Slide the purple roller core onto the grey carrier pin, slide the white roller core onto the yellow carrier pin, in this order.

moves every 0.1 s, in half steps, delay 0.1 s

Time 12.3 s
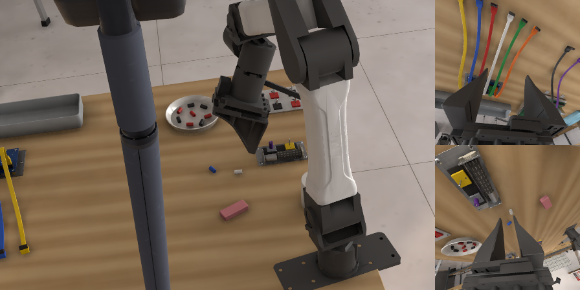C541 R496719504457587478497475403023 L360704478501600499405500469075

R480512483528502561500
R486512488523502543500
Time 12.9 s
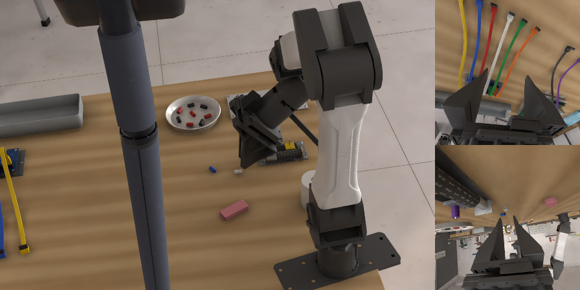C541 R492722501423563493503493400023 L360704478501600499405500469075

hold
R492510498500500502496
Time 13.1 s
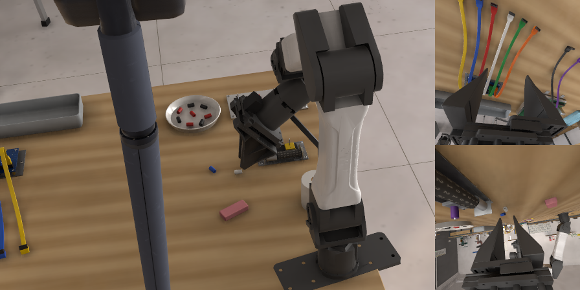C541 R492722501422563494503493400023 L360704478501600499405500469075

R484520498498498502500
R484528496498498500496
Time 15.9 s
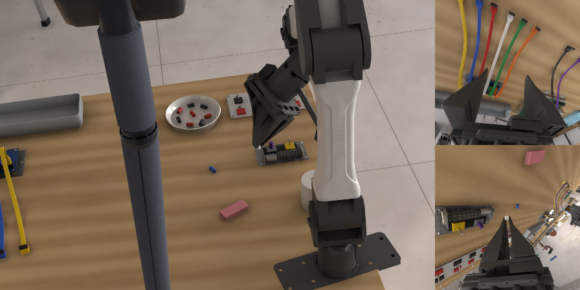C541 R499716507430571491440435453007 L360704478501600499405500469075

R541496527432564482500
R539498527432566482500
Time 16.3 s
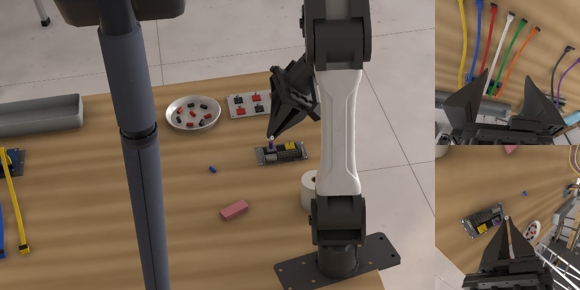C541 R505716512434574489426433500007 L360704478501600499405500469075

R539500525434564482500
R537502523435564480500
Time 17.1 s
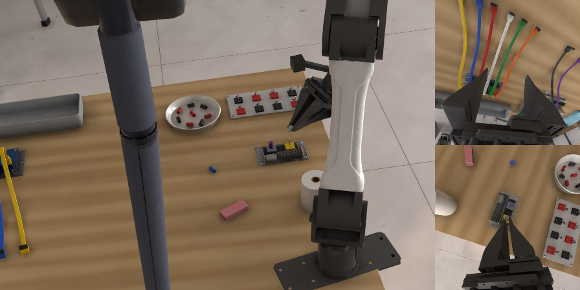C541 R517717519439576479456489589007 L360704478501600499405500469075

R506510502476524491500
hold
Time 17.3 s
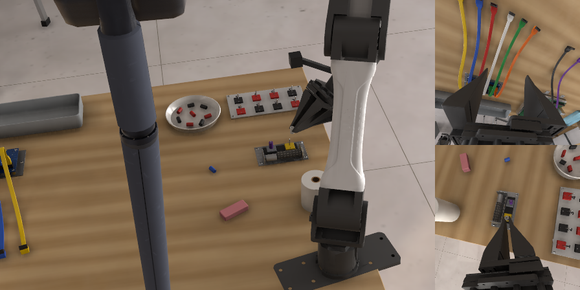C541 R517718519439576477465500594007 L360704478501600499405500469075

R500504498492506498500
hold
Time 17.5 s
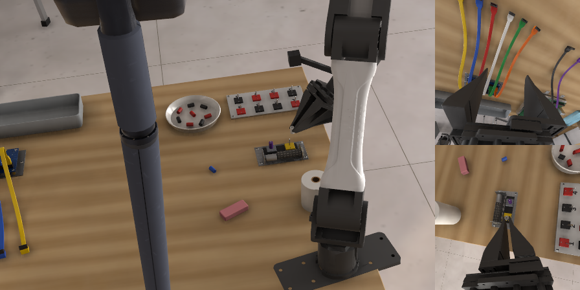C541 R517719520439576477468503595007 L360704478501600499405500469075

hold
R496508494496500500500
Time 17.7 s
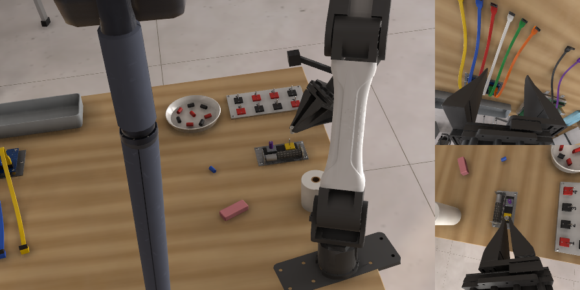C541 R517719520439576477468503595007 L360704478501600499405500469075

R488512492494498500500
R488516492
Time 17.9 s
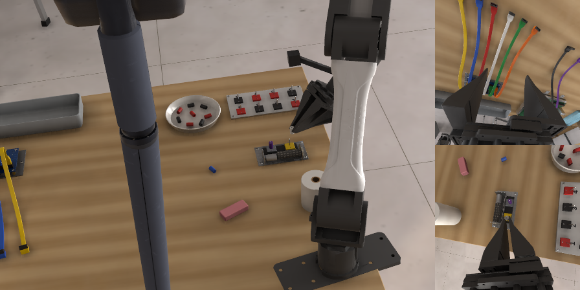C541 R517719519439576476468504595007 L360704478501600499405500469075

R488516496
R492514496
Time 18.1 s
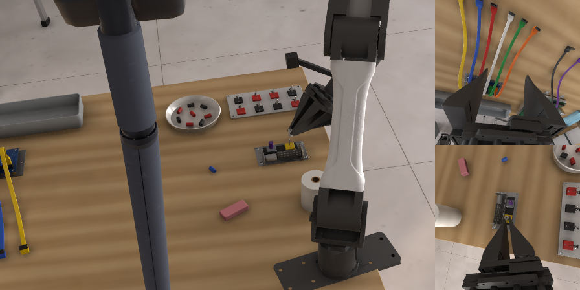C541 R516720519439575475468505595007 L360704478501600499405500469075

hold
hold
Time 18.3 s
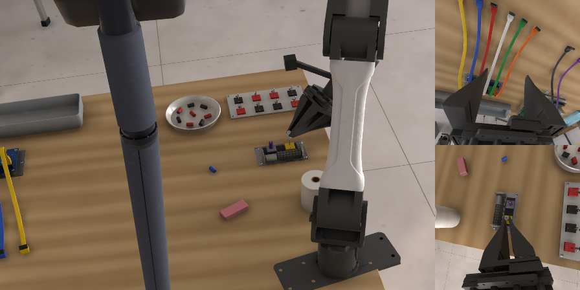C541 R515721519439576475468505594007 L360704478501600499405500469075

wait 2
R502506498
R504510498
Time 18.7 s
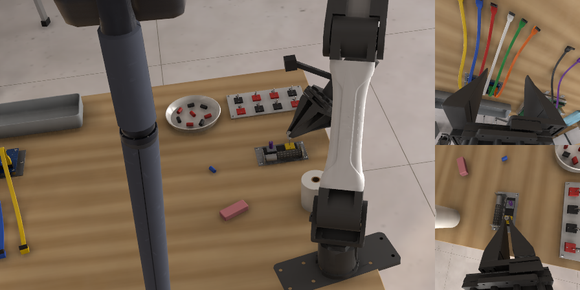C541 R516721519439576475468505595007 L360704478501600499405500469075

R502510498
R502510498
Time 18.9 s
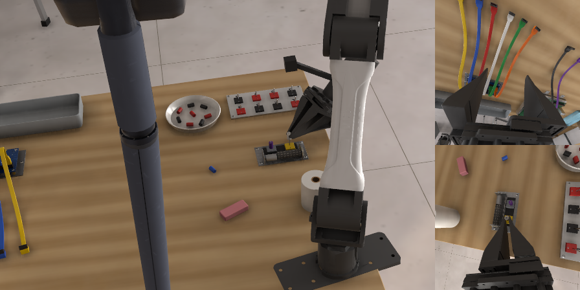C541 R516722518439575475468506595007 L360704478501600499405500469075

R502510498
R504512498500500500500
R504514498
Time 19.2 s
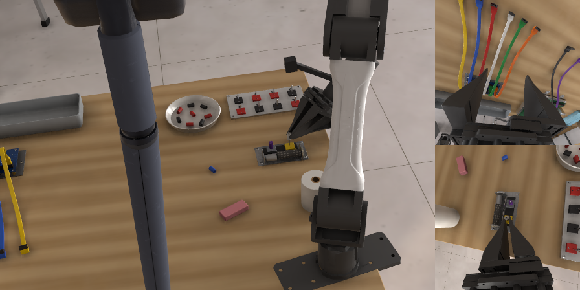C541 R516722519439575475468505595007 L360704478501600499405500469075

R506516496
hold
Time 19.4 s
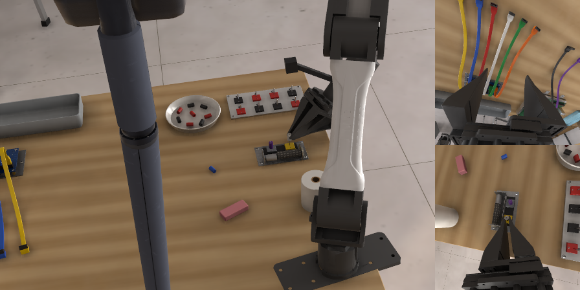C541 R516722519439575475468505595007 L360704478501600499405500469075

hold
hold
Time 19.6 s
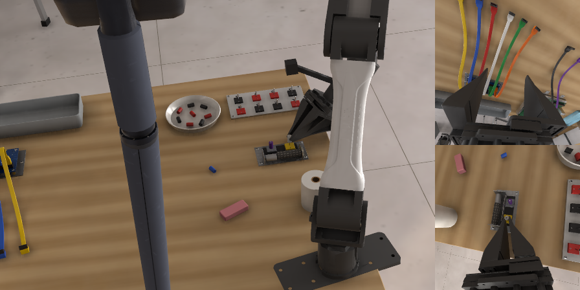C541 R516723519439575475468505595007 L360704478501600499405500469075

R504512498
R504516498
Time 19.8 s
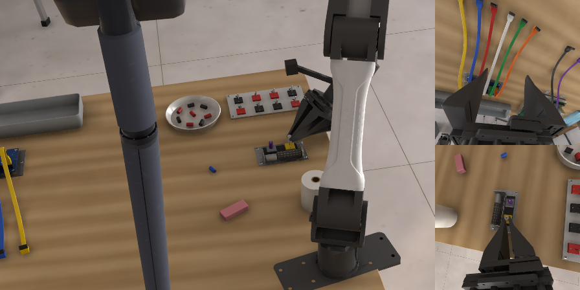C541 R516723519439575475468505595007 L360704478501600499405500469075

R504520496
R504518496
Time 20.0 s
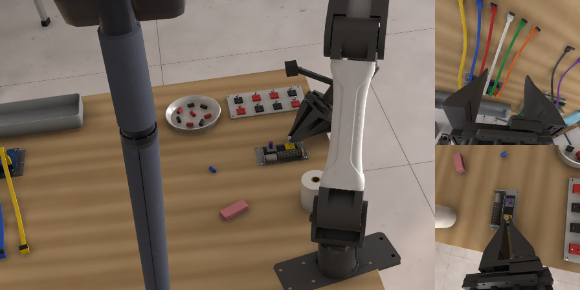C541 R516724519439575475468505595007 L360704478501600499405500469075

R502514496
R502510496498500500500
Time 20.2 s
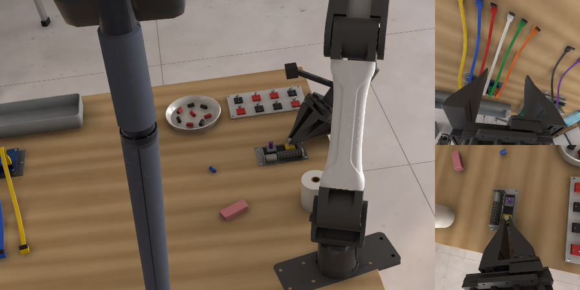C541 R516725519439575475468505595007 L360704478501600499405500469075

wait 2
R502504498500500500506
R500500498
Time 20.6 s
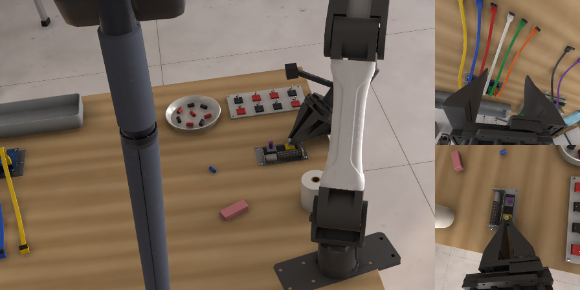C541 R516725519439575476468505595007 L360704478501600499405500469075

R500496498
R502490498
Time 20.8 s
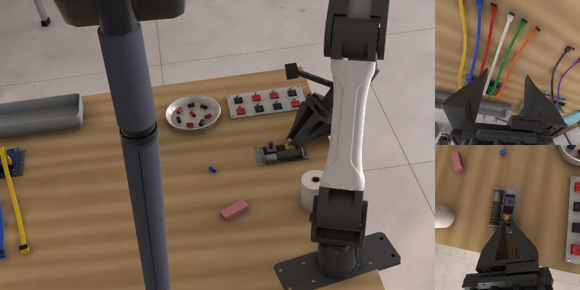C541 R516725519439575476468505595013 L360704478501600499405500469075

R500476500
R500460500500500498513
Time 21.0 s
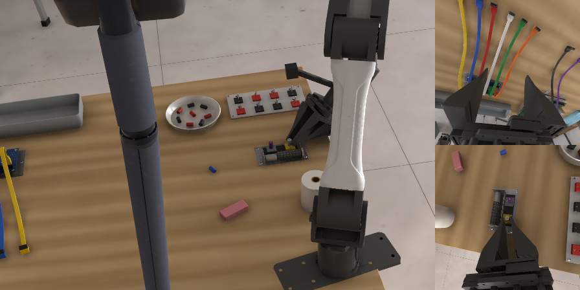C541 R516725518439575475468505595013 L360704478501600499405500469075

R506442502504500490500
R510424498506500482530
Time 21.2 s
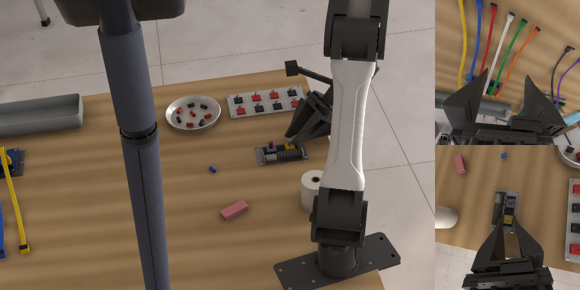C541 R516723519439575475468505595026 L360704478501600499405500469075

R512414502511500474500
R512414506513500470527
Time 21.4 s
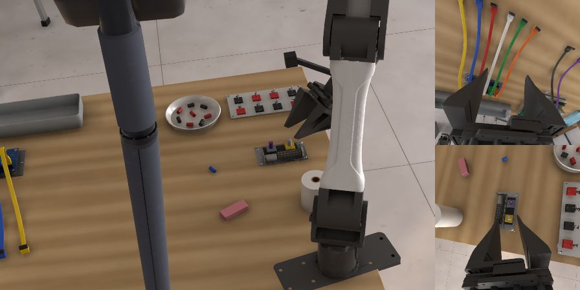C541 R516717519442578476468505595047 L360704478501600499405500469075

R512430508513500468500
R510448506511500470500
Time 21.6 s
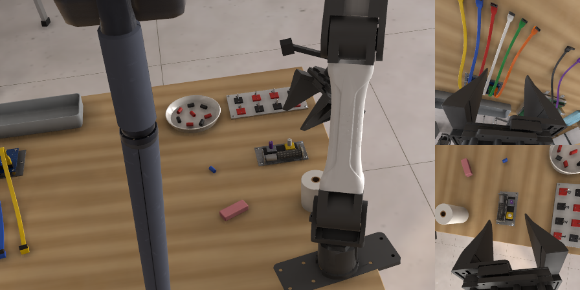C541 R517710519449583480469504595074 L360704478501600499405500469075

R508470502507500480500
hold
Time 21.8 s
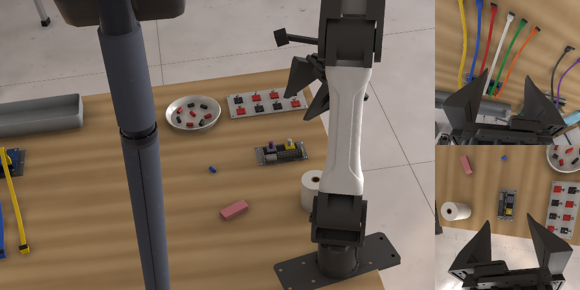C541 R518705520456588483469504595074 L360704478501600499405500469075

R502492500502500496500
hold
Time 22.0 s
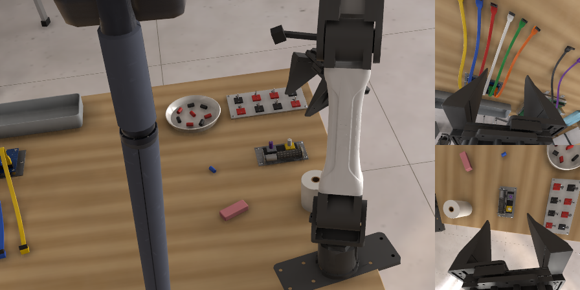C541 R519704520459590483469504595074 L360704478501600499405500469075

hold
hold
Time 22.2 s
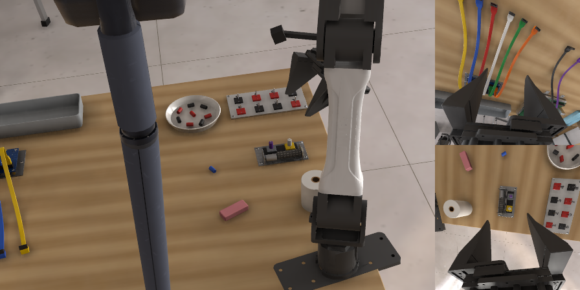C541 R519704520460590484470504595074 L360704478501600499405500469075

hold
hold
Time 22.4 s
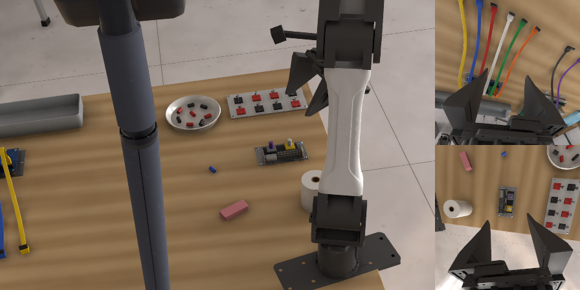C541 R519704520460590484469504595074 L360704478501600499405500469075

hold
hold
